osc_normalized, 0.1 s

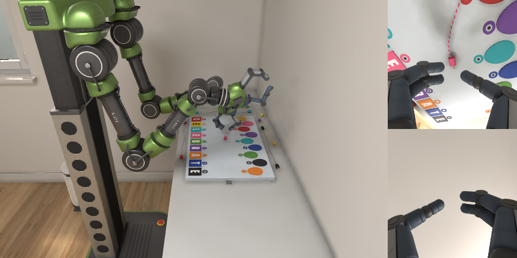R 640 -221 1307, 90 0 43, -43 0 90, 25, tips 0 -22 130, 12 20 131, -12 20 131. L 535 118 933, -3 -4 -100, 91 -42 -1, 25, tips 0 22 130, 12 -21 131, -12 -21 131. Base. Camera 418 -1090 1629, -3 87 -50, 100 2 -3

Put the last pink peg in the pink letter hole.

[0.000, 0.000, 0.000, 0.000, 0.000, 0.000, 0.61, 0.000, 0.000, 0.000, 0.000, 0.000, 0.000, 0.000, 0.000, 0.000, 0.000, 0.005, -0.039, 0.000, 0.001, 0.014, 0.60, 0.000, 0.000, 0.000, 0.000, 0.000, 0.000, 0.000, 0.000, 0.000, 0.000, 0.000, 0.000]
